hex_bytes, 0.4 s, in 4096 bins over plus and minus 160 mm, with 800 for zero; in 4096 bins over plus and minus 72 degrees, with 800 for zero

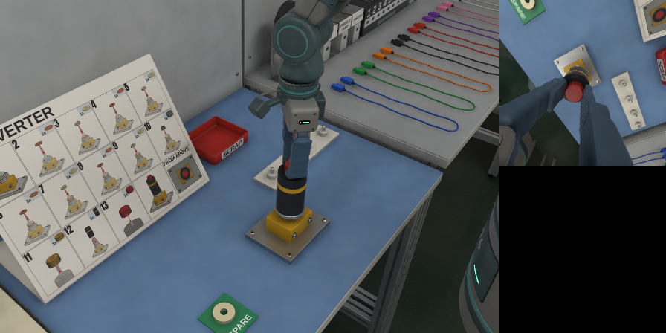R 81 577 720, 0 100 0, -13 0 99, 28. Base. Camera 748, 0 64 77, 100 -1 0

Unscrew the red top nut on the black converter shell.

8937BC7F98027F725BCE2800800800
